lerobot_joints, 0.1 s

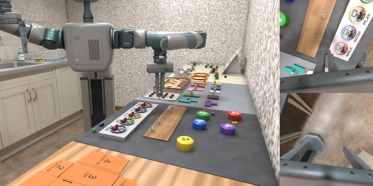R joints 128 56 -100 123 -61 97 -112, 441 -279 316, 0 0 -100, 0 -100 0, 128. L joints 85 86 -88 138 -93 88 -121, 371 424 83, 0 1 -100, 13 -99 -1, 10. Torso joints 696. Base. Camera 1416 322 387, -96 0 -27, 0 100 0
{"right_j1.pos": 127.6, "right_j2.pos": 55.8, "right_j3.pos": -99.5, "right_j4.pos": 123.3, "right_j5.pos": -60.6, "right_j6.pos": 96.7, "right_j7.pos": -112.5, "right_grip.pos": 100, "left_j1.pos": 85.0, "left_j2.pos": 85.9, "left_j3.pos": -88.4, "left_j4.pos": 137.5, "left_j5.pos": -93.4, "left_j6.pos": 88.2, "left_j7.pos": -121.1, "left_grip.pos": 8, "t1.pos": 695.9, "forward.pos": 0.0, "left.pos": 0.0, "turn_left.pos": 0.0}

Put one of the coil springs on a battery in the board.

{"right_j1.pos": 127.6, "right_j2.pos": 55.9, "right_j3.pos": -99.5, "right_j4.pos": 123.5, "right_j5.pos": -60.6, "right_j6.pos": 96.6, "right_j7.pos": -112.4, "right_grip.pos": 100, "left_j1.pos": 87.3, "left_j2.pos": 79.3, "left_j3.pos": -90.7, "left_j4.pos": 140.7, "left_j5.pos": -93.2, "left_j6.pos": 88.4, "left_j7.pos": -111.4, "left_grip.pos": 0, "t1.pos": 696.5, "forward.pos": -0.1, "left.pos": 0.2, "turn_left.pos": 0.0}
